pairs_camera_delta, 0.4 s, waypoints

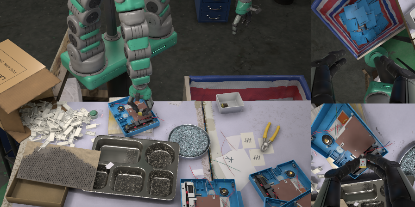R -63 30 1604, 0 70 72, 97 18 -18, 14, tips 0 -16 145, 12 15 146, -12 15 147. L 401 -362 1784, 0 70 71, -63 55 -54, 80, tips 0 49 146, 12 -48 147, -12 -48 146. Camera 2013, 0 -69 -72

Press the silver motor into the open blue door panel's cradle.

R: position x=-40 y=+6 z=-6 rotation rx=-0.1 ry=+16.9 rz=+18.4 grip=-14 thumb thumb_x=+0 thumb_y=+21 thumb_z=-9 index index_x=+0 index_y=-15 index_z=-6 middle middle_x=+0 middle_y=-16 middle_z=-7 | L: position x=+0 y=+0 z=+0 grip=+1 thumb thumb_x=+0 thumb_y=-1 thumb_z=+0 index index_x=+0 index_y=+0 index_z=+0 middle middle_x=+0 middle_y=+0 middle_z=+0
